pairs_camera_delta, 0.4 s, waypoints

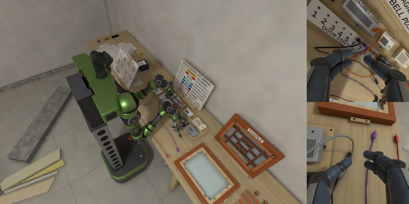R 214 231 1420, 19 95 25, -77 30 -57, 22, tips 0 -20 145, 12 19 147, -12 19 147. L 165 -40 1519, 24 57 79, 90 18 -41, 22, tips 0 20 146, 12 -19 147, -12 -19 147. Base. Camera 1360, 0 -62 -79

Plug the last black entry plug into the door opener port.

R: position x=-2 y=+16 z=+23 rotation rx=-5.5 ry=+2.6 rz=-1.4 grip=+1 index index_x=+0 index_y=+0 index_z=+0 middle middle_x=+0 middle_y=+0 middle_z=+0 | L: position x=-30 y=-21 z=+28 rotation rx=+10.6 ry=-2.9 rz=-0.7 grip=+1 index index_x=+0 index_y=+0 index_z=+0 middle middle_x=+0 middle_y=+0 middle_z=+0 | base forward=+0 left=+0 turn_left=+0.0
